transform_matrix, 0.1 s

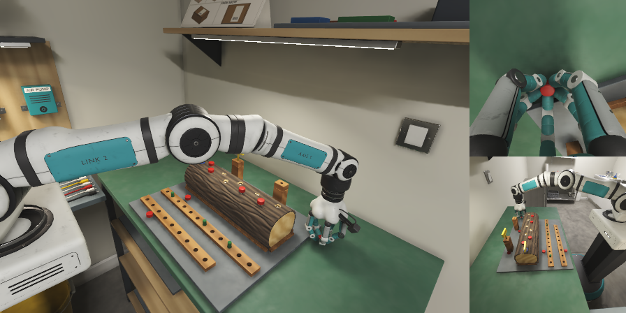R 736 -305 19, 0 0 -100, -21 98 0, 17, tips 0 -17 146, 15 -5 146, 9 13 146, -10 13 146, -16 -5 146. Base. Camera 132 -538 561, 62 66 -43, 74 -67 4
matrix: -0.977 -0.214 0.000 0.736 -0.214 0.977 -0.004 -0.305 0.001 -0.004 -1.000 0.019; gripper: 0.017; thumb: 0.000 -0.017 0.146; index: 0.015 -0.005 0.146; middle: 0.009 0.013 0.146; ring: -0.010 0.013 0.146; little: -0.016 -0.005 0.146
base: 0.000 0.000 0.000

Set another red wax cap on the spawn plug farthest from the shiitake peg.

matrix: -0.977 -0.214 0.000 0.736 -0.214 0.977 -0.004 -0.305 0.001 -0.003 -1.000 0.024; gripper: 0.001; thumb: 0.000 -0.009 0.143; index: 0.004 -0.002 0.140; middle: 0.003 0.004 0.141; ring: -0.003 0.005 0.141; little: -0.004 -0.001 0.140
